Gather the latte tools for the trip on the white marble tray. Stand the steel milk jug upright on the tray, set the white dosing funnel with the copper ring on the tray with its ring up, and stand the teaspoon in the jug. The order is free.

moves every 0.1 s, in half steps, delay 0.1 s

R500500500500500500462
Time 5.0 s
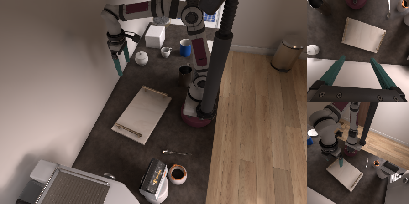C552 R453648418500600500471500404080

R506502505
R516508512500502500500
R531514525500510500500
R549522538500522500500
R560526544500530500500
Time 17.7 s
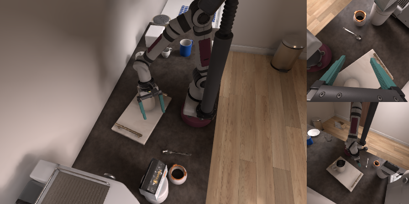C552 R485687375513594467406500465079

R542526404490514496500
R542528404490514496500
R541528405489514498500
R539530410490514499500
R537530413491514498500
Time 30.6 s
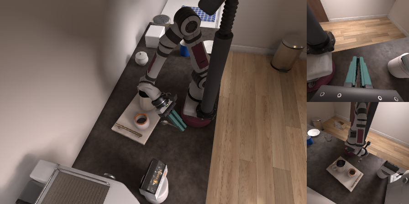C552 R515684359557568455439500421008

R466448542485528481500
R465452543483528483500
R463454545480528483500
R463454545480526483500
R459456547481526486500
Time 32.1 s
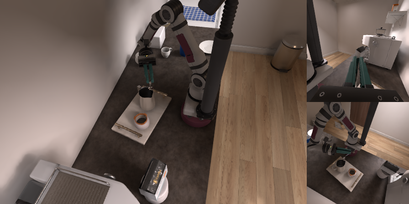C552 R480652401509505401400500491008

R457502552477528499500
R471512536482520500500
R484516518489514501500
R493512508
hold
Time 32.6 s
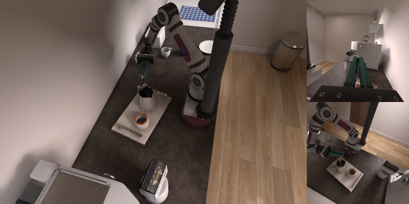C552 R472654410491489401400500509008

hold
hold
R500514500
R500532500
R500556500
R500576500
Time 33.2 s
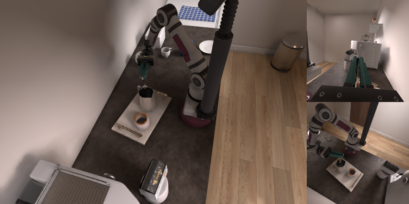C552 R472659411491489401400500510008

R500584500
R500584500
R500570500
R500552500
R500536500
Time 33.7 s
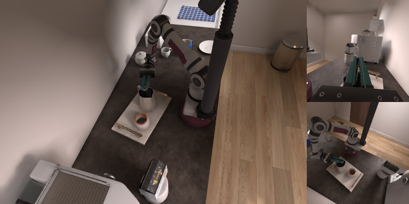C552 R472680410491489401400500509008

R500524500
R500512500
hold
hold
R500500500500500500500
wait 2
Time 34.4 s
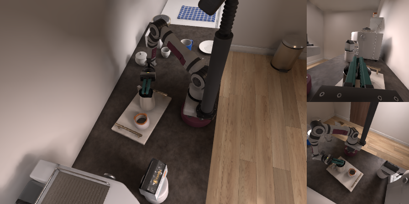C552 R472684410490489401400500510008

hold
R500500500500500500510
R500500500500500500507
hold
hold
hold
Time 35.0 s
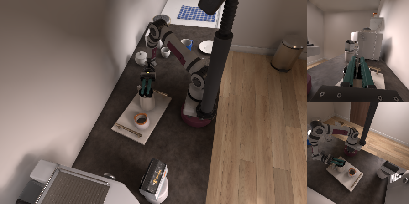C552 R472684410490489401400500510015

hold
R502494513
R503484524
R503462530
R502436531502500501540
R501416520500500500540
R500406506498498499540
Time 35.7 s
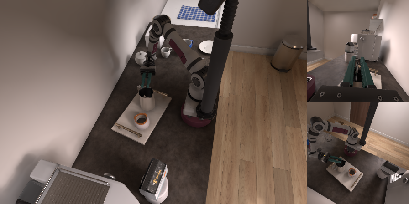C552 R473673417490490401400500510015

R500406500497498500540
R501416498497500500540
R501438498497500500531
R498460499
R498482499
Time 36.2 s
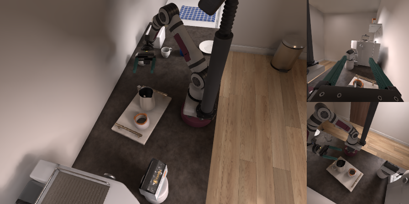C552 R473653417490491401400500510078

R501496498
hold
hold
hold
hold
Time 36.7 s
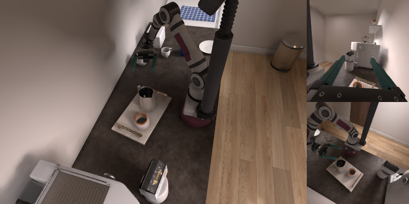C552 R473651417491489401400500509080

hold
hold
hold
hold
hold
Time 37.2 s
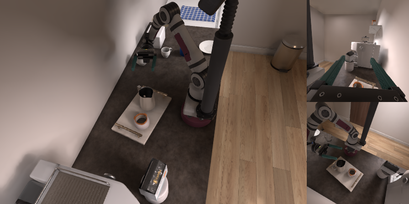C552 R473651417491489401400500509080

done
